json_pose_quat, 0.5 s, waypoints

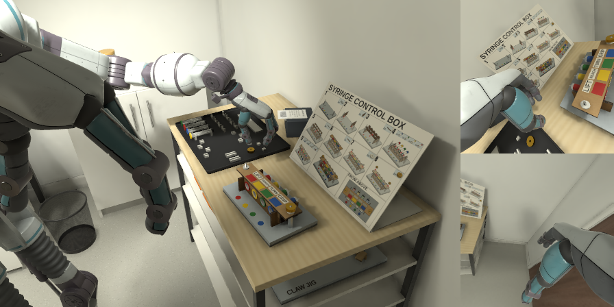R 591 -364 534, 0 0 -100, 100 0 0, 119, tips 21 -14 152, 30 130 154, 6 130 155. L 670 432 121, 0 0 -100, -100 -4 0, 37, tips 21 -29 153, 34 -86 155, 9 -87 155. Base. Camera 769 -581 729, -16 82 -54, 99 14 -7
{"right": {"position": [0.591, -0.364, 0.534], "rotation": [0.001, -0.707, -0.708, -0.002], "gripper": 0.119, "thumb": [0.021, -0.014, 0.152], "index": [0.030, 0.130, 0.154], "middle": [0.006, 0.130, 0.155]}, "left": {"position": [0.670, 0.432, 0.121], "rotation": [0.001, 0.722, -0.692, 0.001], "gripper": 0.037, "thumb": [0.021, -0.029, 0.153], "index": [0.034, -0.086, 0.155], "middle": [0.009, -0.087, 0.155]}, "base": [0.000, 0.000, 0.000]}

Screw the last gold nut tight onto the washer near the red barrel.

{"right": {"rotation": [0.000, -0.707, -0.708, -0.001]}, "left": {"position": [0.633, 0.536, 0.103], "rotation": [0.000, 0.759, -0.650, -0.004]}}
